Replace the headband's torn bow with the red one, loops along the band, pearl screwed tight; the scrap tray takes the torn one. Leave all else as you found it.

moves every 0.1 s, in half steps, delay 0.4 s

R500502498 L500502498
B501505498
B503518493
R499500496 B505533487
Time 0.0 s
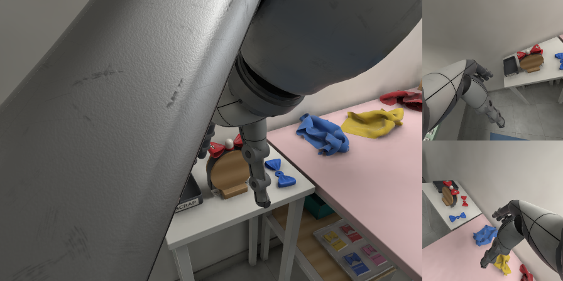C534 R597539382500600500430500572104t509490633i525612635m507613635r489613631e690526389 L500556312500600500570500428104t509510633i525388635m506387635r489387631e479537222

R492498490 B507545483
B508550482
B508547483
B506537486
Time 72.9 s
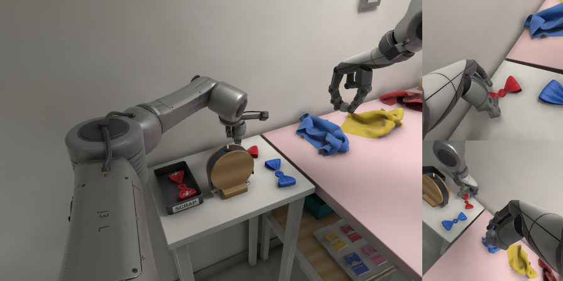C534 R575576388500600500448500586013t516535634i525564636m507565636r489546562e668521331 L512620416501600500488500401019t516474622i517425624m507453580r489457571e457556318

L504528499
L501516496
L499510494
hold
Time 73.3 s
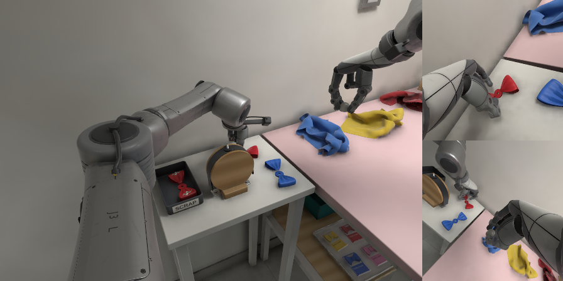C534 R575576388500600500448500586013t516535634i525564636m507565636r489546562e668521331 L515627417499600500488500401019t516474622i517425624m507453580r489457571e460559319

hold
Lt500499500i500501500
Lt501495500i501505500
hold
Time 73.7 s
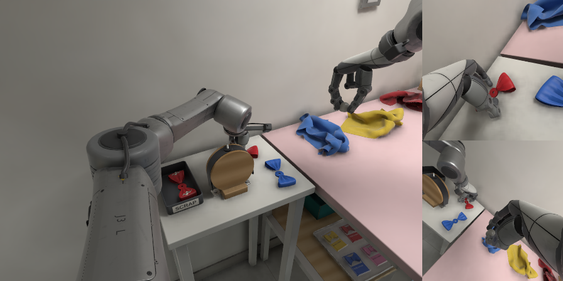C534 R575576388500600500448500586013t516535634i525564636m507565636r489546562e668521331 L515629417499600500488500401019t516474622i517425623m507453580r489457571e461561320

Lt501495500
Lt501496500i500504500
Lt501496500
Lt501496500i500504500
Lt500499500i500504501
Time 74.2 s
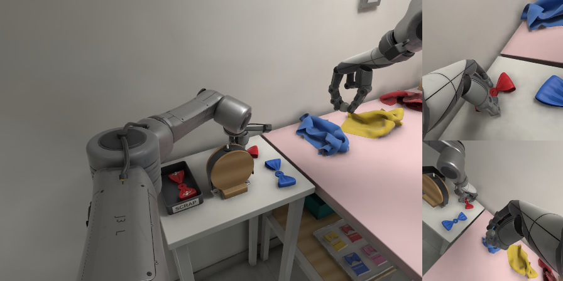C534 R575576388500600500448500586013t516535634i525564636m507565636r489546562e668521331 L515629417500600500488500401012t516470622i518429623m507453580r489457571e461561320

Lt500498500i500502500m500500499r500500499
Lt500496498i500504498m500500497r500500497
Lm500500496
Lt501494499i501504499r500500497
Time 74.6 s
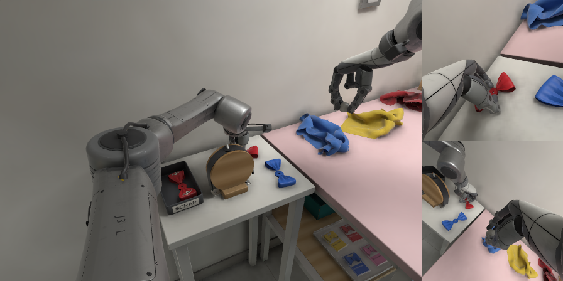C534 R575576388500600500448500586013t516535634i525564636m507565636r489546562e668521331 L515629417500600500488500401008t517467622i518432624m507453580r489457571e461561320

Lm500500497r500500497
Lt500494499m500500497r500500497
Lt500495499m500500497r500500497
Lm500500497r500499497
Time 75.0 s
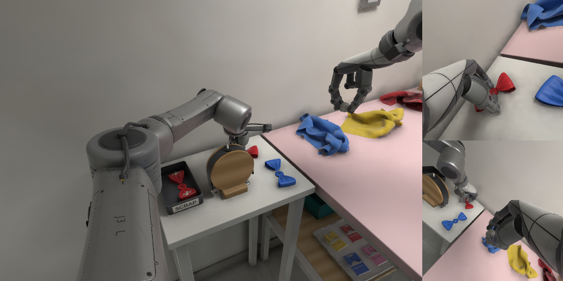C534 R575576388500600500448500586013t516535634i525564636m507565636r489546562e668521331 L515629417499600500488500401008t517466622i518432623m507453576r489457568e461561320

L499496494
L499490494m500499497r500499498
L499484496
L501480496i500505498r500499499
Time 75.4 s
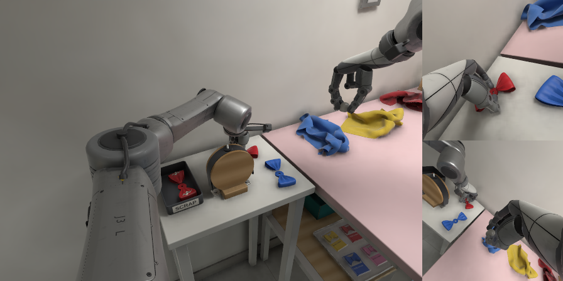C534 R575576388500600500448500586013t516535634i525564636m507565636r489546562e668521331 L515629417499600500488500401007t517466622i519432623m507453573r489456564e461561320

L501478494
L499480494
L499484496
L499488496
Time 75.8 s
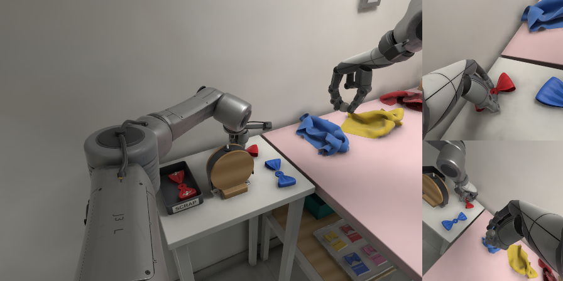C534 R575576388500600500448500586013t516535634i525564636m507565636r489546562e668521331 L515626417499600500488500401007t517465622i518432624m507452570r489455562e460559320

L499492496
hold
hold
hold
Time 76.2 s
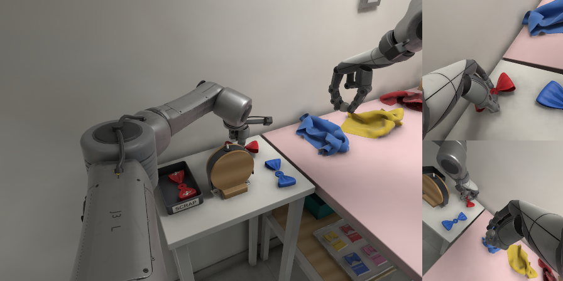C534 R575576388500600500448500586013t516535634i525564636m507565636r489546562e668521331 L515623417499600500488500401007t517465622i518432624m507452570r489455562e460557319

L498486491500500498500
L497468487
L494440482500496498500
L493420476500494500500
L492404471500492500500
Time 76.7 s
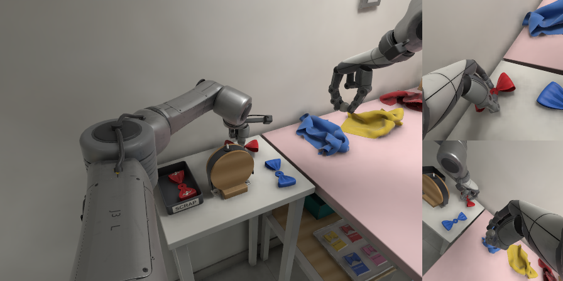C534 R575576388500600500448500586013t516535634i525564636m507565636r489546562e668521331 L515622417500600500488500401007t517465622i518432624m507452570r489455562e460557319

L491400467500492500500e502458499
L487402458500490500500e496454493
L484410447498486500500
L480418436498482500500
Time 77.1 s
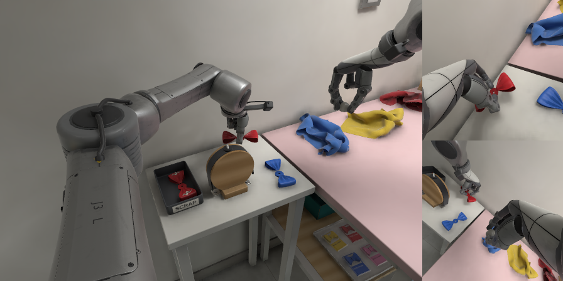C534 R575576388500600500448500586013t516535634i525564636m507565636r489546562e668521331 L513605412500600501493501400007t517465622i518432624m507452570r489455562e455546317

L478428427498480500500
L476446420498478501500
L475466416498478501500
L474484418498478500500
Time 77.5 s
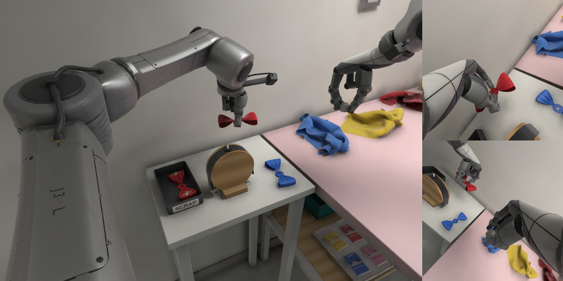C534 R575576388500600500448500586013t516535634i525564636m507565636r489546562e668521331 L510588403501600501502501400007t517465622i518432624m507452570r489455562e447533312

L477492425498478500500
L481496440496482501500
L487498460496488501500
L495500478
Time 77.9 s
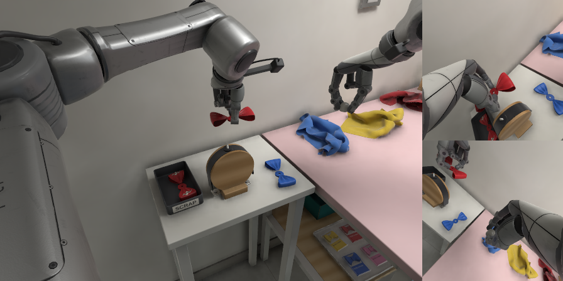C534 R575576388500600500448500586013t516535634i525564636m507565636r489546562e668521331 L505580385501600502519502402007t517465622i518432624m507452570r489455562e439523304

Lt500496499
L499502496t500498499i501503498m500500501r500500501
Lt500498499m500501502r500500502
Lm500501503
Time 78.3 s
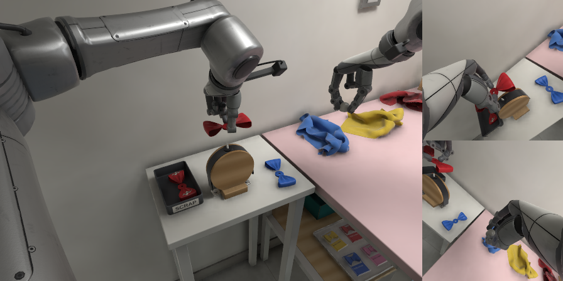C534 R575576388500600500448500586013t516535634i525564636m507565636r489546562e668521331 L503579379501600501526500403007t517465622i518432624m507452570r489455562e436520300

Lt500497499i500503499r500500502
hold
L499508496
L499516496
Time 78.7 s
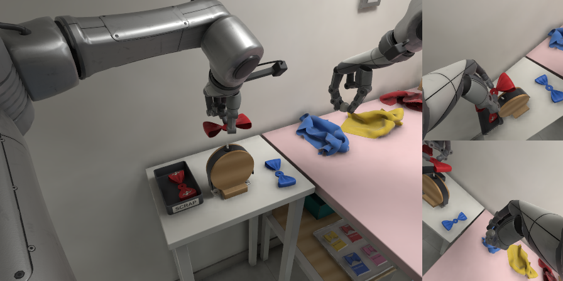C534 R575576388500600500448500586013t516535634i525564636m507565636r489546562e668521331 L503580379500600500526500403007t517466622i519432623m507453572r489455564e436520300

L499530498500502500500
L497538497500504500500
L497542497500504500500
L497538495
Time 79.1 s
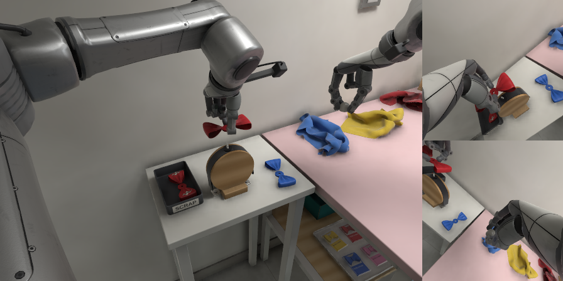C534 R575576388500600500448500586013t516535634i525564636m507565636r489546562e668521331 L503581379500600500526500403007t517466622i518432623m507453573r489455565e436521301

L499530496502502500500
L501524496
L501520496
L499518496
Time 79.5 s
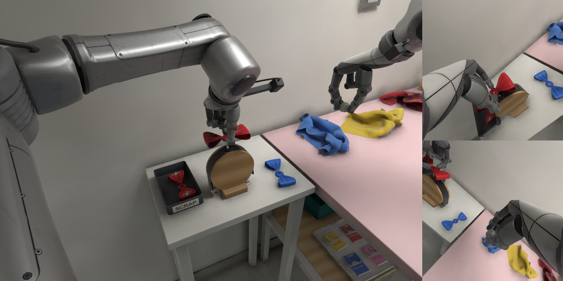C534 R575576388500600500448500586013t516535634i525564636m507565636r489546562e668521331 L502589379500600500524500403007t517466622i518432623m507453573r489455565e435525302

L499514498
L499510498t500498499i500502499
Lt500499500i500501500
Lt500501500i500499500
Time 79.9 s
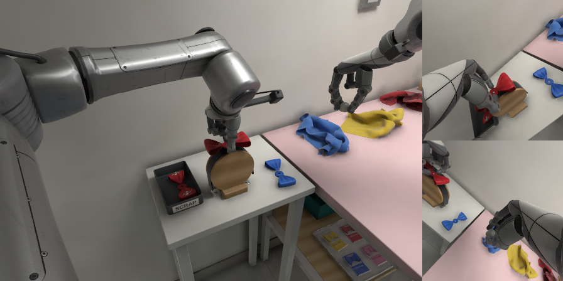C534 R575576388500600500448500586013t516535634i525564636m507565636r489546562e668521331 L502593379500600500523500403007t517466622i518432623m507453573r489455565e435527302

hold
Lt500502500i500498500
hold
Lt499503500i499497500
Lt499506500i499494500m500500503r500501502
Lm500500505r500501504
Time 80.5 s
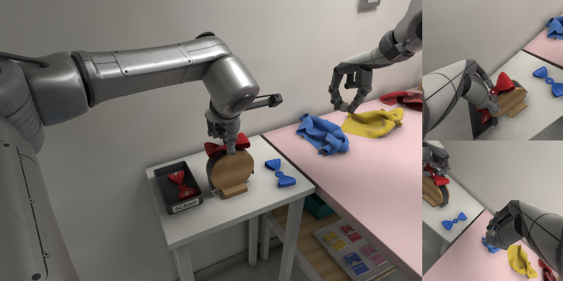C534 R575576388500600500448500586013t516535634i525564636m507565636r489546562e668521331 L502594379500600500523500403009t517468622i518431623m507453573r489455565e435528303

Lm500500505r500501505
Lm500500504r500501504
Lt500501500
hold
Lm500500501
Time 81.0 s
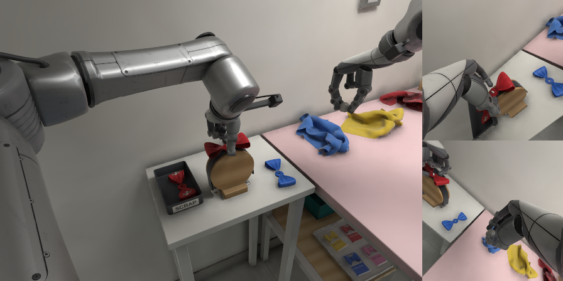C534 R575576388500600500448500586013t516535634i525564636m507565636r489546562e668521331 L502594379500600500523500403018t516473622i517425623m507453577r489456568e435528303

hold
L499498496
L499492496
R495500495 L499482496
R481502493500502500500 L497466493
R463502491500504500500 L491454486500498500500
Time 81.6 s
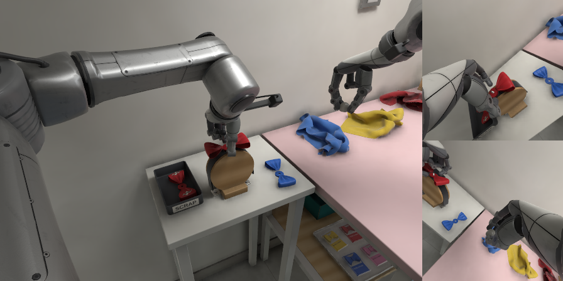C534 R575576388500600500448500586013t516535634i525564636m507565636r489546562e668521331 L502594379500600500523500403019t516474622i517425623m507453580r489457571e435528303

R431502488500506500500 L471456468
R403504483500508500500e413436564 L450462449500496500500
R385506481500510500500e389428568 L432470430500492500500
R381506482502510500500e378434565 L421476416500492500500
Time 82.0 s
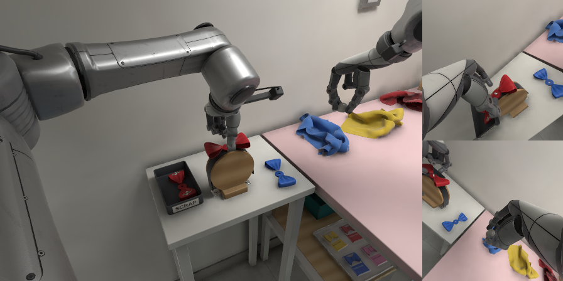C534 R570576387500600500450500587013t516535634i525564636m507565636r489546562e666518334 L501587377500600500524500403019t516474622i517425623m507453580r489457571e434524301

R381506482502510500500 L418478411498492500500
R383506480502510500500 L417480410498492500500
R383506482500510502500 L417480410498492500500
R383506482500510502500e368478536 L417480410498492500500
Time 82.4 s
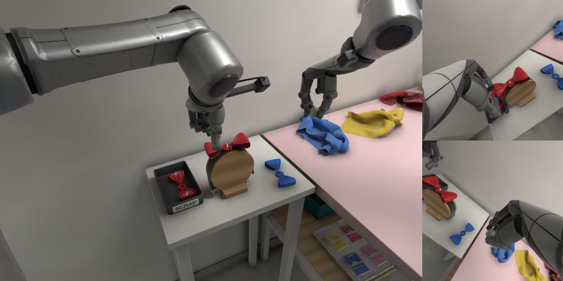C534 R547577385501600500456500590013t516535634i525564636m507565636r489546562e644503346 L487580363500600501528501404019t516474622i517425623m507453580r489457571e423519288

R385508483502510500500e370484529 L417480410498490500500
R391506482502508500500e380494521 L417480410498490501500
R409508485501508502500e404506516 L420482413498492501500
R429508487501506502500e427510513 L426482421498492500500
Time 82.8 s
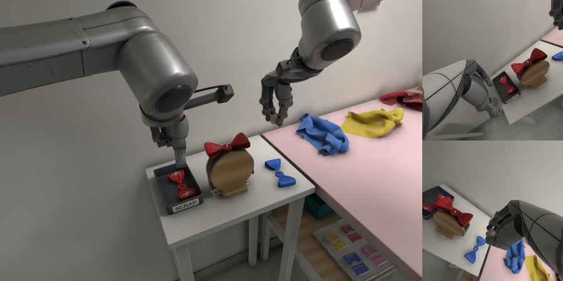C534 R523578382501600499463501593013t516535634i525564636m507565636r489546562e616494355 L470576345500600501534501406019t516474622i517425623m507453580r489457571e410518267

R453508491 L445486438498494500500
R472506495500502502500 L463492458
R488504497 L482498479
L494500492
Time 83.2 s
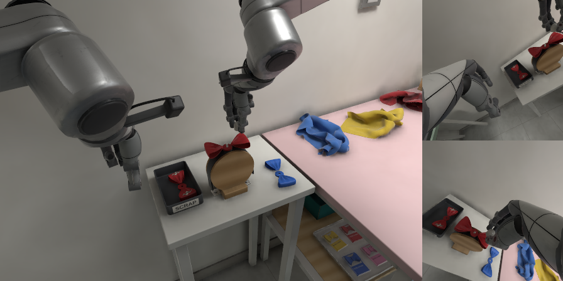C534 R506580379501600500468500595013t516535634i525564636m507565636r489546562e593492357 L456572330500600501539501408019t516474622i517425623m507453580r489457571e402517242

hold
hold
L497502495500498500500
hold
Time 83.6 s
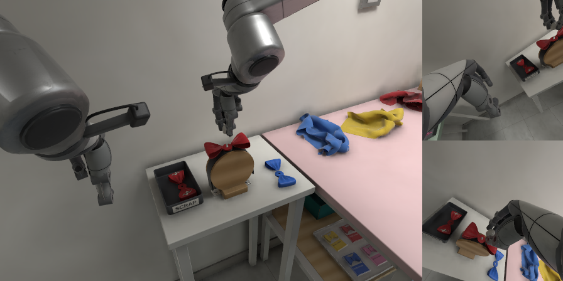C534 R503580379500600500469500595013t516535634i525564636m507565636r489546562e589492357 L451571325500600500540500408019t516474622i517425623m507453580r489457571e401518234

hold
hold
hold
hold
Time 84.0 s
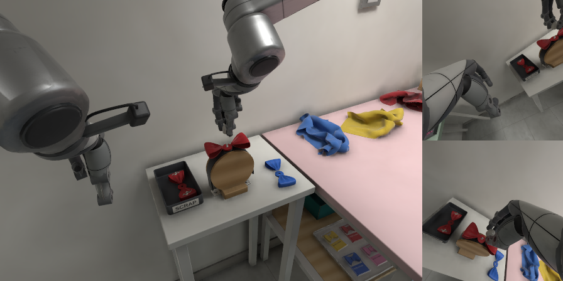C534 R503580379500600500469500595013t516535634i525564636m507565636r489546562e589492357 L451571325500600500541500409019t516474622i517425623m507453580r489457571e401518234

R500502498
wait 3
R499506496
R497514495500500498500
R497526493
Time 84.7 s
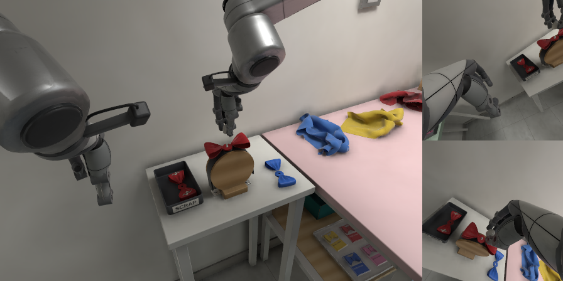C534 R503580379500600500469500595013t516535634i525564636m507565636r489546562e589492357 L451571325500600500541500409019t516474622i517425623m507453580r489457571e401518234

R497532493 L499502498
R499530496
R499524498
R499518496
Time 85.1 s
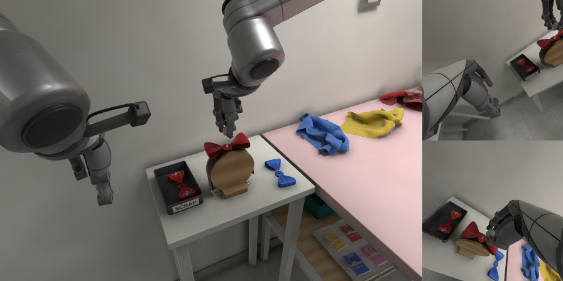C534 R503584379501600500468500595013t516535634i525564636m507565636r489546562e588493358 L451571325500600500541500409019t516474622i517425623m507453580r489457571e401518234

R499514496
R499512496
R499512496
R499512496
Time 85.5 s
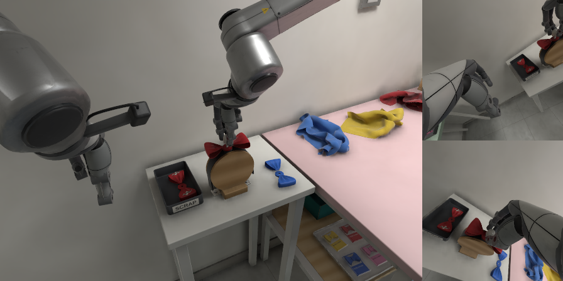C534 R503588379500600500469500595013t516535634i525564636m507565636r489546562e586495359 L451571325500600500541500409019t516474622i517425623m507453580r489457571e401518234

R499508498502502500500
R500504498502510500500
R501504496500518500500
R499504498500524500500e481506502
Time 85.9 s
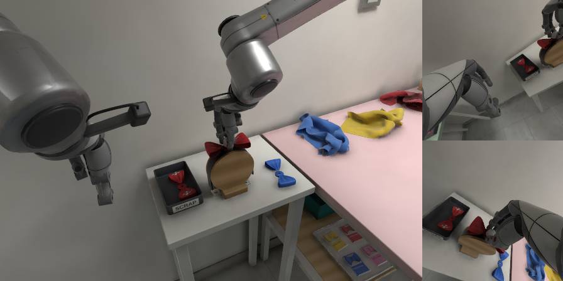C534 R502590379501600500468500595013t516535634i525564636m507565635r489546562e585496360 L451571325500600500541500409019t516474622i517425623m507453580r489457571e401518234

R499502498500524500500
hold
hold
R499502496500502500500
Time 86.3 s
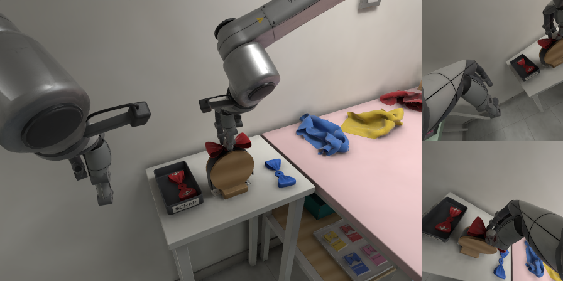C534 R503591379500600500481500598012t516535634i525563635m507564635r489546562e582495359 L451571325500600500541500409019t516474622i517425623m507453580r489457571e401518234

hold
hold
Rt501506499i500498499m499498499
Rt500502500i500499500m500499500
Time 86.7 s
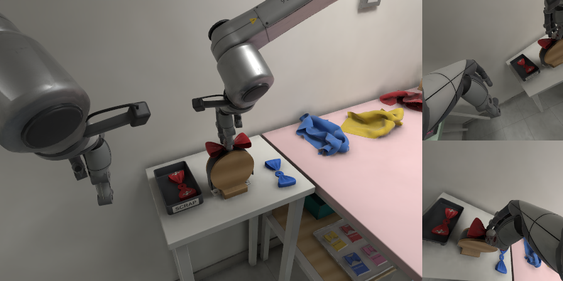C534 R503590379500600500485500599013t516535634i525564635m507564635r489546562e580495358 L451571325500600500541500409019t516474622i517425623m507453580r489457571e401518234

Rt500499500i500501500m500501500
hold
Rt500499500i500501500m500501500
Rt500499500i500501500m500501500
R499502498t500497500i500503500m500503500
Rt499496500i500504500m500505500
Rt500498500i500504500r500500501
Ri500503500m500502500r500499505
Rr500498507
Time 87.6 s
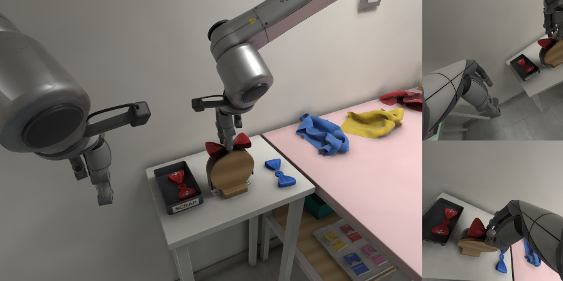C534 R503591379500600500486500599019t515532635i526567636m507567635r489546562e580495358 L451571325500600500541500409019t516474622i517425623m507453580r489457571e401518234

Rr500499506
Rr500499504
hold
hold
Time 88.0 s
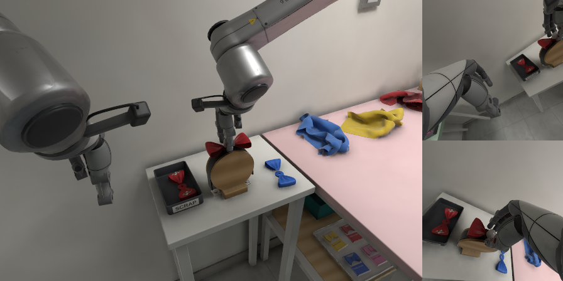C534 R503591379500600500486500599024t515530635i526570636m507570635r489544567e580495358 L451571325500600500541500409019t516474622i517425623m507453580r489457571e401518234

R499482494500484500500r500500501
R499468494500466498500
R501474494500442500500 L501500496
R501492496500426500500t501503500i500498500m500499500e584534526
R500506500500432500500t501507500i500494500m500495500e572540527
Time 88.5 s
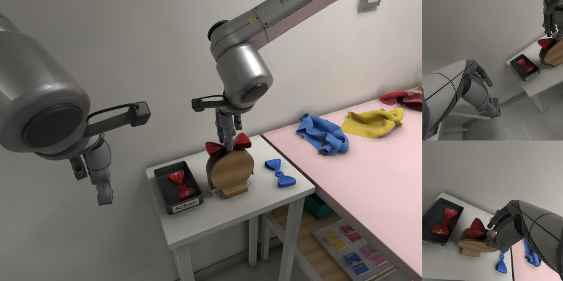C534 R502590379500600500482500598024t515530635i526570636m507570635r489543571e582495358 L451571325500600500541500409019t516474622i517425623m507453580r489457571e401518234

R498512500500452502500
R497510497500474502500t501506500i500494500m500495500
Rt500501500i500494500m500495500
R499504496i500494500m500495500
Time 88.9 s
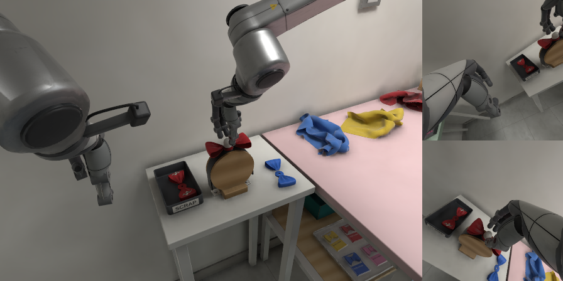C534 R503586379501600501441500581019t516533635i526568636m507569635r489543571e595497361 L451571325500600500541500409019t516474622i517425623m507453580r489457571e401518234

Rt500501499i500499499m500495500
Rt501506499i499497499m500499500
Rt501513496i499495498m500497498r500500498
R499504496500524500500t502518495i498492498m500495497r500500497
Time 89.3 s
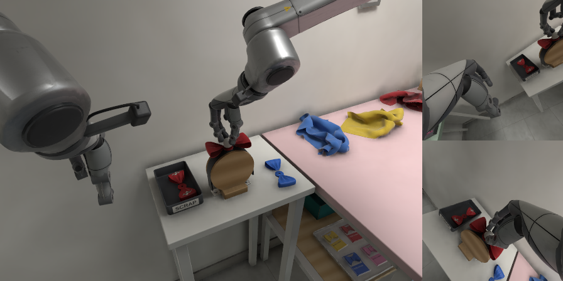C534 R502587379500600501432500573011t516535635i526562636m507563635r489543571e598500362 L451571325500600500541500409019t516474622i517425623m507453580r489457571e401518234

R499504496498568500500t502519494i498491497m499493496r500500497
R499504496500600498500t502517494r500500497e406474482
R499504498500612498500t502517494r500500497
R499504498502612499500t502517495r500500497
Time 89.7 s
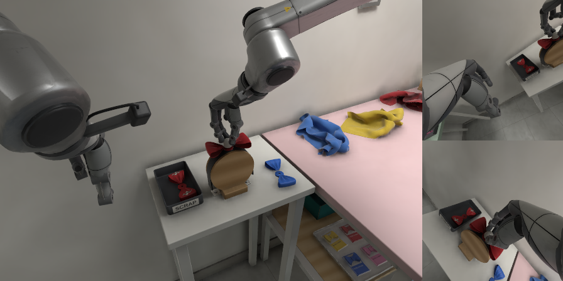C534 R503588379500600500433500574009t516537635i526561636m507563636r489543570e597499362 L451571325500600500541500409019t516474622i517425623m507453580r489457571e401518234

R500504498502614499500t501517495r500501497e397512486
R500504498500614498500t501517495r500501497
R501504496500614498500t501517494r500501497
R499504496500612498500t501517494r500501497
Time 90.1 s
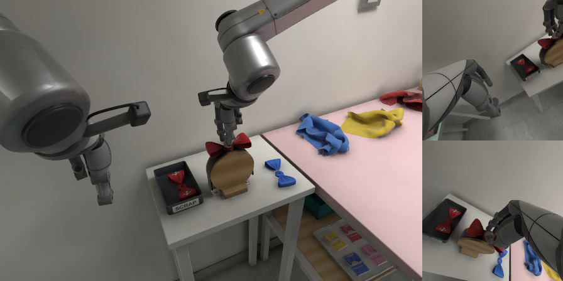C534 R503588379500600500505500600008t516537635i526561636m506562635r489544566e576494357 L451571325500600500541500409019t516474622i517425623m507453580r489457571e401518234

R499504496500612498500t501517494e440552510
R499504496500614500500t501517495r500501499
R499504496500614500500t501517495r500501499
R499504496500612500500t501517495
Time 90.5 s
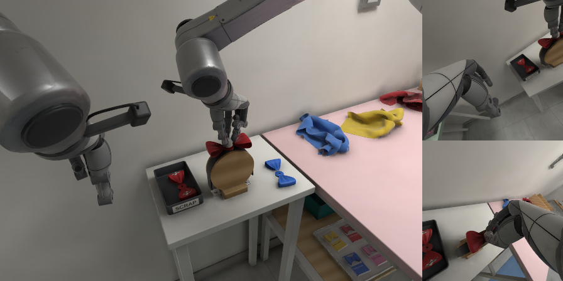C534 R503587379500600500569500572008t516537635i526561636m506562635r489545562e559499355 L451571325500600500541500409019t516474622i517425623m507453580r489457571e401518234

R501504496500612500500t501517494e495562532
R501504496500612500500t501517494
R499504496500612500500t501517494
R499504496500614502500t501517494
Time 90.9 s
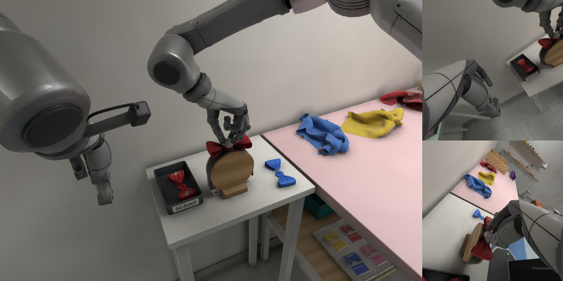C534 R503587379500600500600500500008t516538635i526561636m506562635r489546560e553508358 L451571325500600500541500409019t516474622i517425623m507453580r489457571e401518234

R501504496500614502500t500516495i498490497e557528536
R501504496500614502500t500516495
R499504496500612502500t500517494
R499504496500590502500t500509497i498496498m500497498
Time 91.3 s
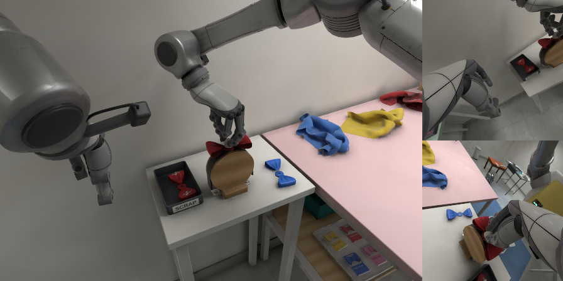C534 R503588379501600501562500421008t516538635i526561636m506562635r489546560e558515364 L451571325500600500541500409019t516474622i517425623m507453580r489457571e401518234

R501504496498548501500t500501500i500501500m500501500
Rt500499500i500501500
Ri500501500m500501500
Ri500501500m500502500
